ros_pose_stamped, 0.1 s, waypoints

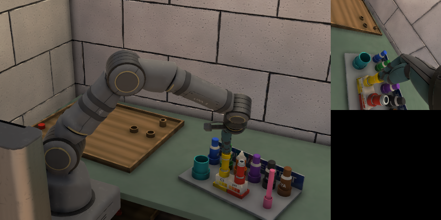R 394 -334 1003, 0 0 -100, 94 35 0, 0, tips 12 36 103, 19 40 105, 4 42 104. Base. Camera -744 -634 1692, 82 36 -44, 41 -91 2
pose: {position: {x: 0.3938, y: -0.3341, z: 1.0029}, orientation: {x: 0.571, y: 0.821, z: -0.001, w: 0.003}}
gripper: {position: 0.0000}
thumb: {thumb_x: 0.0119, thumb_y: 0.0362, thumb_z: 0.1034}
index: {index_x: 0.0192, index_y: 0.0404, index_z: 0.1050}
middle: {middle_x: 0.0044, middle_y: 0.0417, middle_z: 0.1041}
base: {forward: 0.0000, left: 0.0000, turn_left: 0.000}

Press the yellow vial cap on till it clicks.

pose: {position: {x: 0.3927, y: -0.3347, z: 0.9875}, orientation: {x: 0.571, y: 0.821, z: -0.002, w: 0.000}}
thumb: {thumb_x: 0.0138, thumb_y: 0.0448, thumb_z: 0.1000}
index: {index_x: 0.0188, index_y: 0.0373, index_z: 0.1035}
middle: {middle_x: 0.0044, middle_y: 0.0386, middle_z: 0.1026}
base: {forward: -0.0001, left: 0.0001, turn_left: 0.000}
